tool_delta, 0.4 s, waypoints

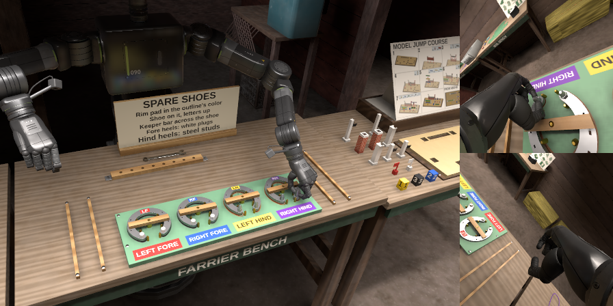R -399 619 744, 0 100 0, 70 0 -72, 10, tips 17 29 106, 17 65 108, 7 43 74, -10 40 66, -22 39 59. L 304 889 995, 0 100 0, -65 0 76, 2, tips 21 -34 106, 18 -58 108, 7 -45 62, -10 -43 56, -22 -42 51. Base. Camera 920, 4 59 81, 100 -7 0

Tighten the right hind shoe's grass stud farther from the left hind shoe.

R500500500t500500500i500500500m500500500r500500500l500500500 L503499500500500506498t498478484i506522482m500500500r500500500l500500500 B500500500
